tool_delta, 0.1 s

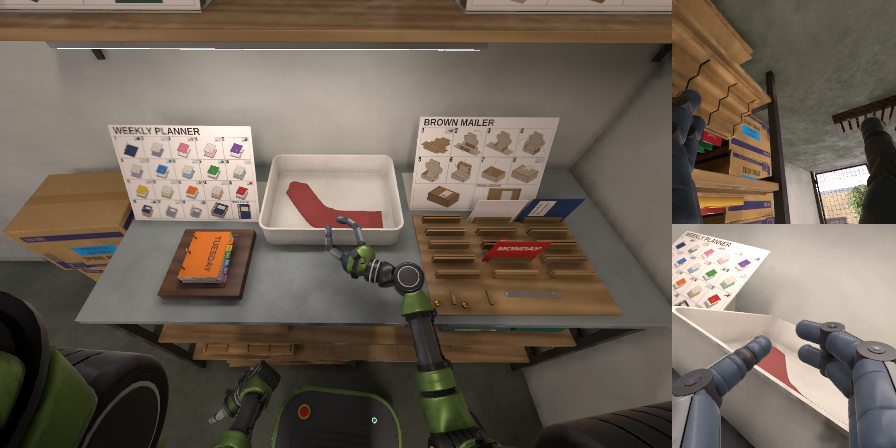R -2 592 444, -54 -20 82, 80 -43 42, 20, tips 0 -19 146, 12 18 146, -12 19 146. L -351 1062 89, -48 87 14, -52 -16 -84, 126, tips 0 75 145, 12 -74 147, -12 -74 147. Base. Head 6 53. Camera 1522, 0 80 61, 100 0 0

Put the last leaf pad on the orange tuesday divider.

R482555479479482522501t500500499i500500500m500500500 B500500500 E500500
